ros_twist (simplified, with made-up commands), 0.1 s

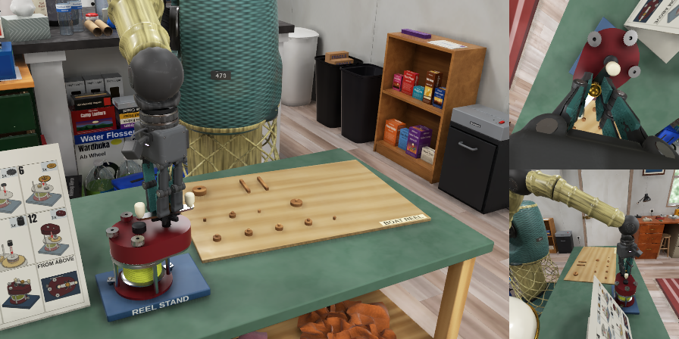R 929 -80 182, 1 0 -100, -74 -67 -1, 18. Camera 1755 49 631, -91 3 -42, 3 100 2

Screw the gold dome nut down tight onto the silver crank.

twist: {linear: {x: 0.000, y: -0.001, z: 0.000}, angular: {x: 0.01, y: -0.01, z: -2.09}}
gripper: {position: 0.009}
